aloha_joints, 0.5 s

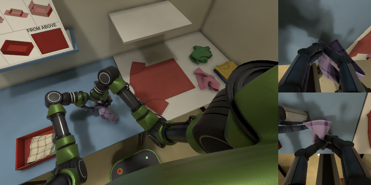R joints -23 12 109 39 -102 124, 468 20 155, 0 1 -100, 6 -100 -1, 0, tips 0 -6 143, 12 6 145, -12 7 145. L joints 1 10 91 61 -93 121, 510 82 87, -19 -39 -90, 32 -89 32, 0, tips 0 3 146, 12 -5 147, -12 -5 147. Torso joints 653. Base. Camera 95 -27 842, 46 -21 -86, -41 -91 0
[0.025, 0.183, 1.595, 1.066, -1.631, 2.119, 0.00, 0.000, 0.003, 0.146, 0.012, -0.005, 0.147, -0.012, -0.005, 0.147, -0.406, 0.203, 1.907, 0.676, -1.777, 2.170, 0.00, 0.000, -0.006, 0.143, 0.012, 0.006, 0.145, -0.012, 0.007, 0.145, 0.653, 0.000, 0.000, 0.000]

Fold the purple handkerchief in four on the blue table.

[0.082, 0.201, 1.568, 1.075, -1.676, 2.084, 0.00, 0.000, -0.023, 0.129, 0.012, 0.018, 0.135, -0.012, 0.016, 0.136, -0.392, 0.169, 1.851, 0.716, -1.667, 2.114, 0.00, 0.000, 0.003, 0.139, 0.012, -0.003, 0.141, -0.012, -0.003, 0.141, 0.653, 0.000, 0.000, 0.000]
